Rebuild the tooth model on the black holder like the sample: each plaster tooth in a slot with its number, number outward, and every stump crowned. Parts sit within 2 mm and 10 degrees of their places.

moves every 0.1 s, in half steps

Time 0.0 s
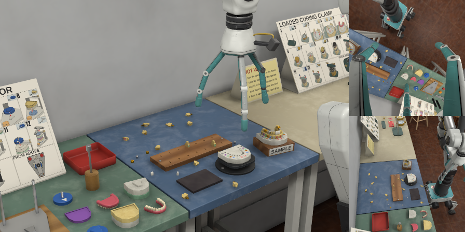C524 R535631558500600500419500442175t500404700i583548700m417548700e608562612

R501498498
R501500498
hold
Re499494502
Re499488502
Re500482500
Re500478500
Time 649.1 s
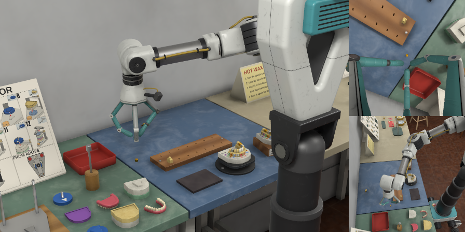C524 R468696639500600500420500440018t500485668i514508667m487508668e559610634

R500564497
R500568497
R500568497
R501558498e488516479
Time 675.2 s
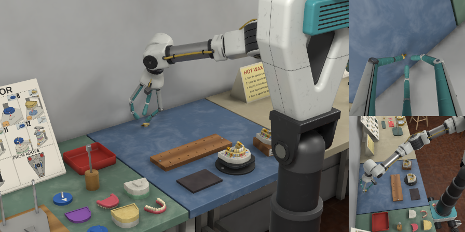C524 R470702703477595523425468558026t500481700i517510699m483510699e561611635

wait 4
R502496494
hold
hold
R502496497
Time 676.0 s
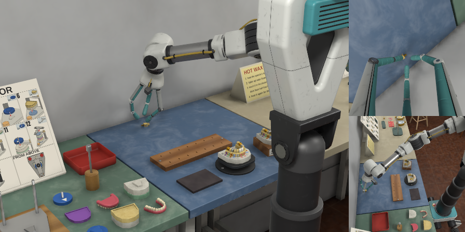C524 R470702703477595523425468558026t500481700i517510699m483510699e562611635

hold
hold
R501508496
R501520496500498500500
R502528494
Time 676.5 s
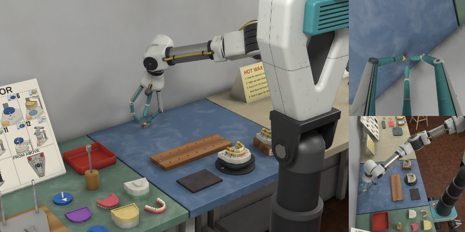C524 R471704703477595523425468557026t500481700i517510699m483510699e561612635

R502526494501498498500
R502520494
R501512496
R501506496
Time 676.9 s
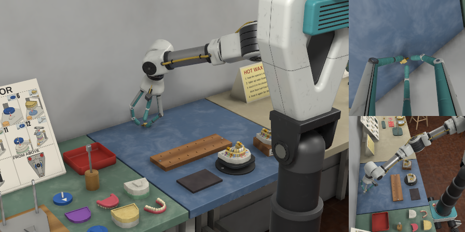C524 R471707702478595523424468557026t500481699i517510699m483510699e558612632

Rt500499500
Rt500498500
hold
Rt500497501
Rt500500501i498499500m502499500
Rt500502501i496498500m504498500
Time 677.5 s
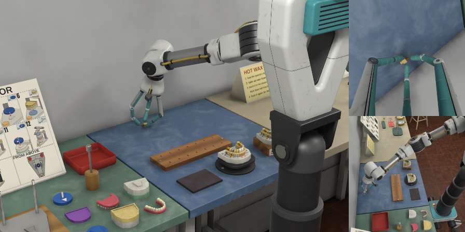C524 R471707702478595523424468557025t500482699i517510699m483510699e557612632

Rt500503501i496498500
Rt500504500i496498500m504498500
Rt500504500i496498500m504498500
Rt500504500i496498500m504498500
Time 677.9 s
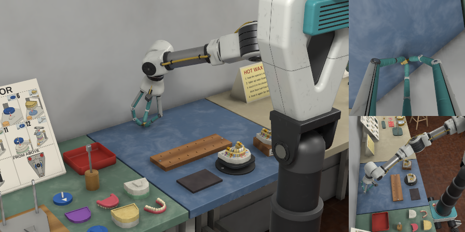C524 R471708702478595523424468557014t500487699i511507699m488507699e557612632

Rt500499500i496497500m504497500
Rt500498500i496497500m504497500
Ri496497500m505496500
Ri500501500
Ri500501499m506496499
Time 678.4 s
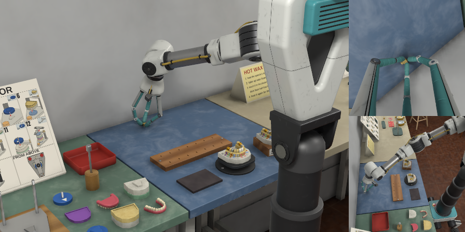C524 R471707703478595524424468557011t500486699i509504700m490506701e557612632

Rm506496499
Rm506495499
Rm506495499
Rt500502499i497498499m505496497
hold
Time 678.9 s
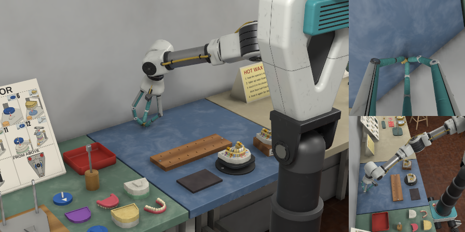C524 R471707703478595524424468557009t500486699i508505699m493506700e557612632

hold
Rt500502500m504495499
hold
Ri500499500
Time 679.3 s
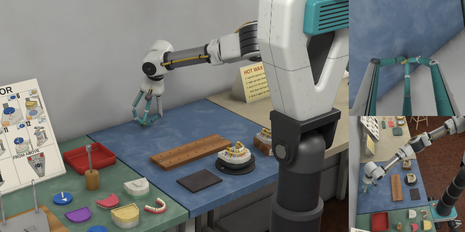C524 R471707703478595524424468557007t500486699i506503698m493506700e557612632

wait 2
R506500489498510503500
R509500484495520506500
R515500476491534508500
R518500473490540510500
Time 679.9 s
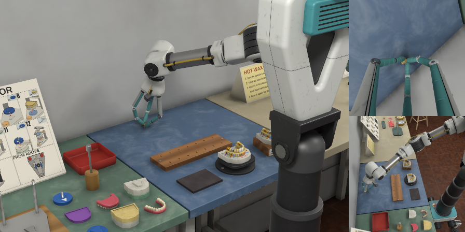C524 R471707701477594524431467564007t500486699i506503698m494507700e562614633

R518500473490542510500
R517500478490538510500
R512500484492526507500
Ri499500500m503495498
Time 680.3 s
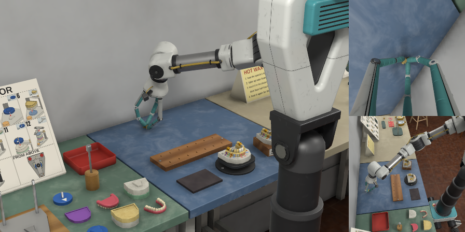C524 R474707698477594524448467579007t500486699i506503698m495507700e568618634

Rt500500499i502502501m499497499
Rt500496500i507505501m492500499
Rt500494501i510506501m488502500
Rm488503501
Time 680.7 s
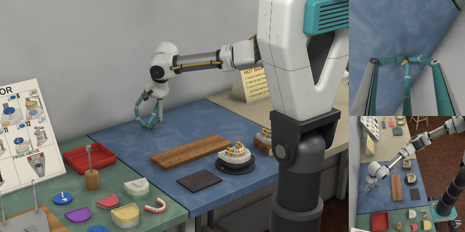C524 R474707698477594523450468580016t500485699i513507699m489507699e568619634

Rt500494501i504502500m492503501
Rt500494501i502501500m498501500
Rt500493501
Rm501500500
Rt500494502
Rt500494502
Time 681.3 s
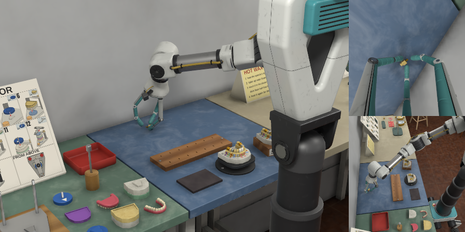C524 R474707698477594523450468580026t500481699i517510700m483510700e568619634

hold
Rt500493502
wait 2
R501498496493518510500e508500506
R504492495483536520500
R505490496472560531500
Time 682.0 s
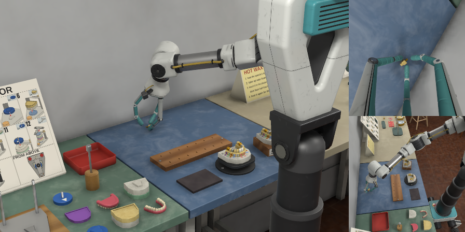C524 R474707698475594522457469585028t500479700i517510700m483510700e570619635

R506488499463574540500t500495501
R504488501455584544500t500498500
R504486501452586544500t500504499
R506488502446586542500t500505499
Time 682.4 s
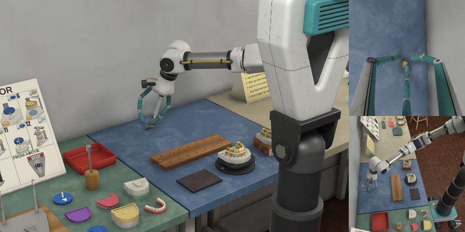C524 R474705698461591515505486599030t500476700i517510700m483510700e577624635

R504490501443586540500t500504499
R506490502439584539500e526524489
R504492501435582537500t500501500e523522490
R504492501432580534500
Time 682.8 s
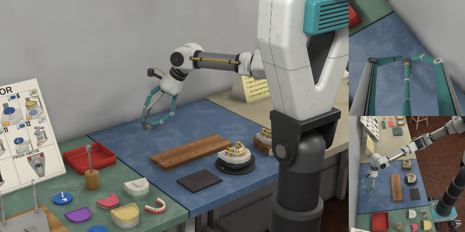C524 R474703698446584508550524583027t500480700i517510700m483510700e582629633

R504492501429576532500
R504494501424574531500
R504496501424570528500
R504500498429562525500
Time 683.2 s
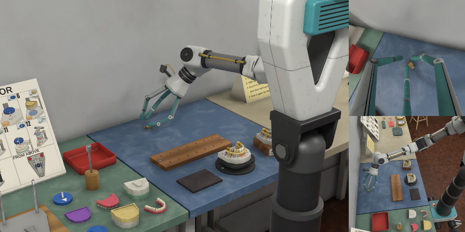C524 R474702698433574500569562538027t500480700i517510700m483510700e584632630

R503502500440550520500
R501504496460530513500
hold
hold
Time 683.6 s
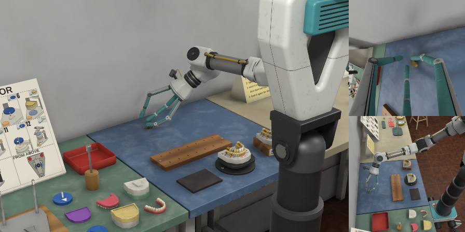C524 R473703698426567496567574504027t500480700i517510700m483510700e583633629

R501496498498502499500
hold
hold
hold
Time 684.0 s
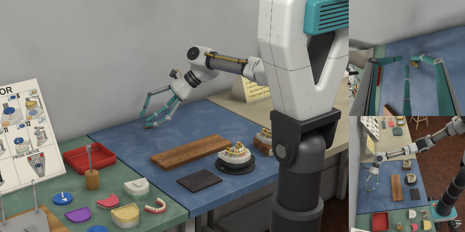C524 R474703698426567496567574503027t500480700i517510700m483510700e583633629

hold
Re504492511
Re512488517
Re516484522
R504504498500494500500
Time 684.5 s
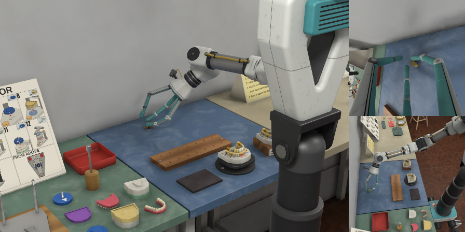C524 R473703698426567497567574503027t500480700i517510700m483510700e585632631

R509516502500484500500
R510524507500478500500
R509526504500476500500
R507514498502482501500e399400525
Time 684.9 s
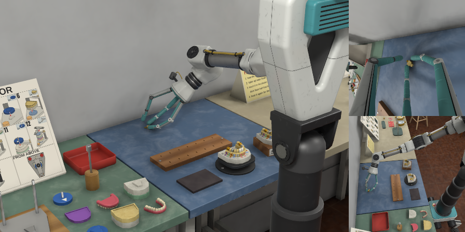C524 R475707699427567489566574510027t500480700i517510700m483510700e576623635

R506504489e442434517
R508504486e483474510
Re501494506
R507500490i499503500m498503501
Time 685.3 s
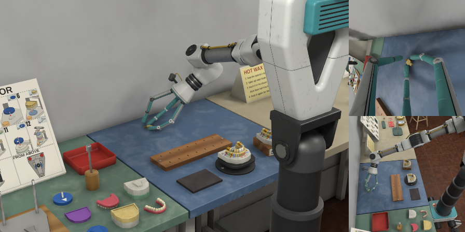C524 R475708699427567486565575514025t500480700i518507699m484507699e569615637

hold
Ri499505501m497505501
hold
Rt500506500i495500501m503500501
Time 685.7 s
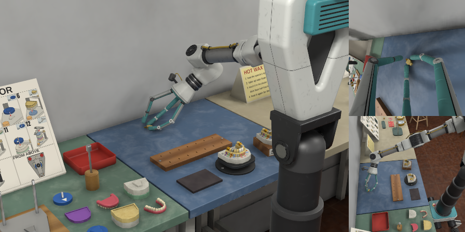C524 R475708698427567486565575514025t500480700i517508699m484508699e570616638

hold
Rt500506500i495499500m504499501
Rt500506500i494499500m505499500
Rt500506500i498501500m501501500
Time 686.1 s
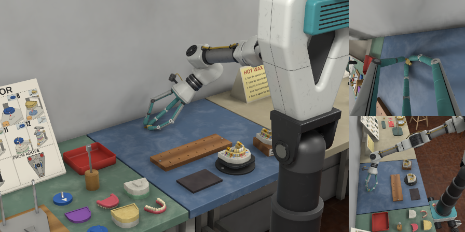C524 R475708698427567486565574514013t500488700i513505700m487505700e571616638

Rt500506500
Rt500506500
Rt500501499i496500499m503501499
Rt500504498i491497498m508498498
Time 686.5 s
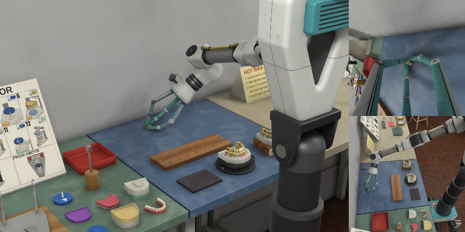C524 R475708698427567486565574513009t500495700i512505700m487505699e571616638

Rt500507496i486494495m513495495
Rm513495496
Rt500505498
Ri487496495m513496496
hold
Ri486496495
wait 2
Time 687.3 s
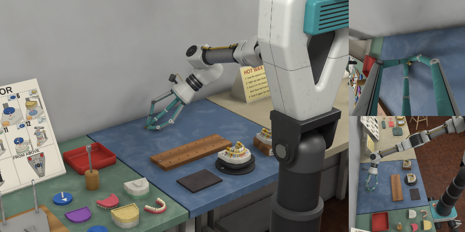C524 R475708698427567486566574513005t500497697i511503699m488504699e571616638

R502494494e474482501
R502490494e469476502
R501486496t500503499i486497495m514498495e492492504
R500480493501496498500e536520505
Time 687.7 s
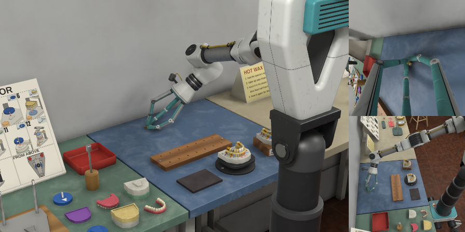C524 R475708699427567486566574513005t500498697i511504699m488504699e568613637

R507476488510488500500e574546508
R514472478522476501500
R522472467538458506500t500502500
R529474457552442507500i486498495
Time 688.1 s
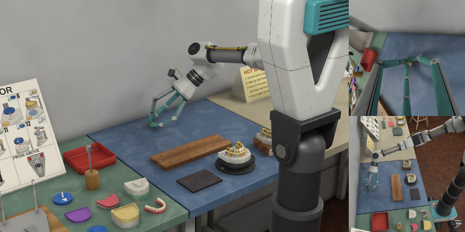C524 R478704696429569484562571533004t500498698i511504699m488504699e582622638

R535478449562432511500
R538480446564426511500
R542484444566422512500
R542484444566420512500i485498495
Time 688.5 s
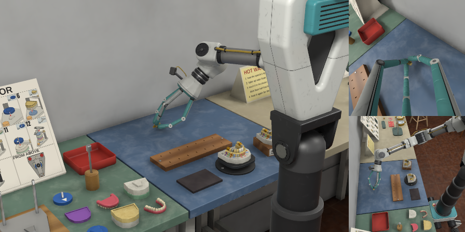C524 R484702687433572482534552578004t500499698i511504699m488505699e596627638

R543488445565420513500e565502506
R543488445562420514500e562498507
R545490443561418515500t500501500e560496507
R543490442559418514500
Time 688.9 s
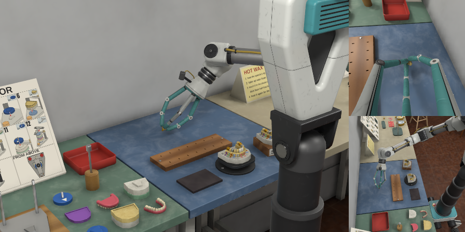C524 R492700678437574478490520598004t500499698i511504699m488505699e608627639

R543492442558416516500
R543490442558416516500
R545492443557416517500t500500499m515498495
R545492443556416519500
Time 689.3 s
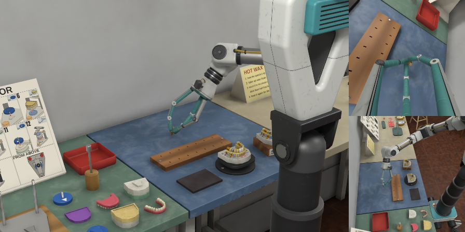C524 R499699669441577475446486583005t500498697i511504699m488505699e618627639

R545492443553414519500i485498495
R542490444553414519500t500500501
R542492444552412521500
R542494444550412523500
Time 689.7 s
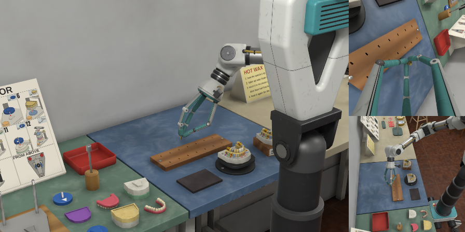C524 R506699660446579471418458540005t500498698i511504699m488505699e625625639

R542496444549412524500
R542496447549412524500e538480506
R538500449546412525500
R537502453545416523500
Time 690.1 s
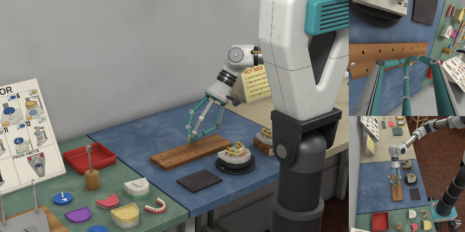C524 R513699651450581468419444484005t500498698i511504699m488505699e632623639

R530508460536428522500
R523512470528444516500
R513510480516464509500
hold
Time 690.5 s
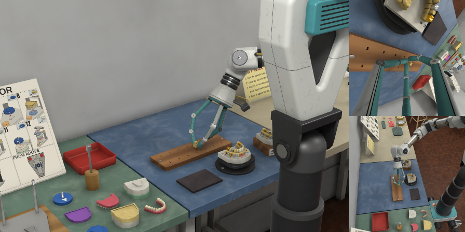C524 R517701647454582466434442452005t500498698i511504699m488505699e635622639

hold
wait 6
R498498499
hold
hold
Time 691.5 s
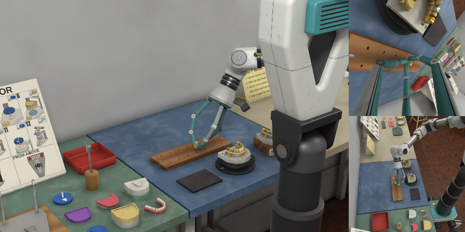C524 R517701647454582465435442451005t500498698i511504699m488505699e634622639

hold
R500500500498500499500
R502502501496500499500
R500504500494498498500
R498508499
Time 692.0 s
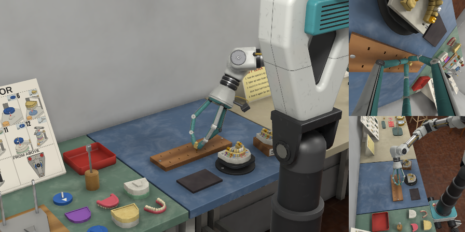C524 R517701647454581463434442452005t500498698i511504699m488505699e633622639

R500508497
R500508497500500500500
hold
R500504497
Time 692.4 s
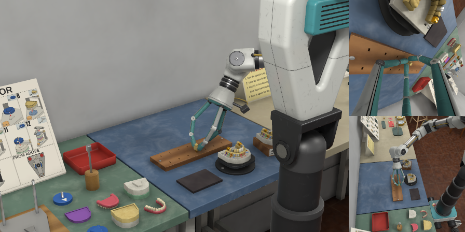C524 R517703647455581462435441452005t500498698i511504699m488505699e632622639

hold
hold
hold
hold
hold
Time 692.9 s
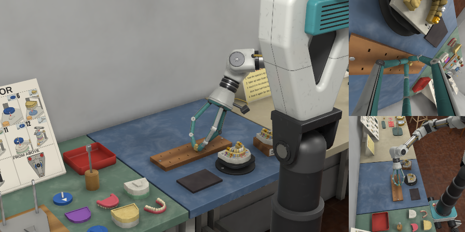C524 R517703647455581463435441452005t500498698i511504699m488505699e632622639

R500496497
R500494497
R498494496
hold
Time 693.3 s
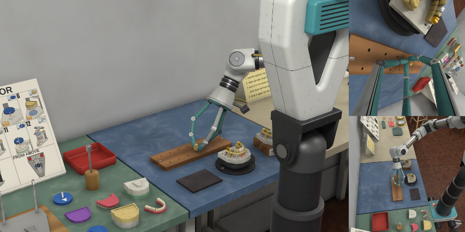C524 R517703647455581463434441452005t500498698i511504699m488505699e633622639

hold
R498500496
hold
R500502497i484499495
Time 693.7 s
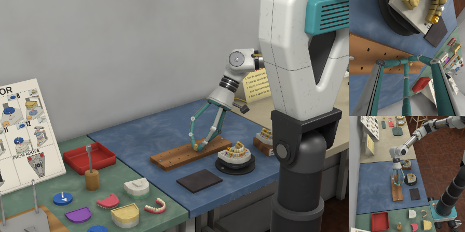C524 R517703647455581463435441452005t500498698i511504699m488505699e632622639

R500502497
hold
Ri485498495
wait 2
R498498496
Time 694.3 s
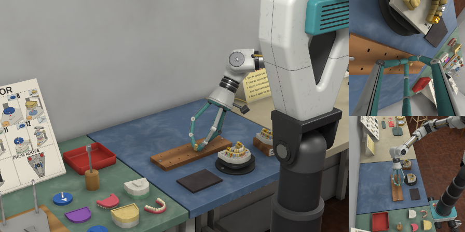C524 R517703647455581463435441452005t500498698i511505699m488505699e632623639

R500494497
R501494498
hold
R503498500
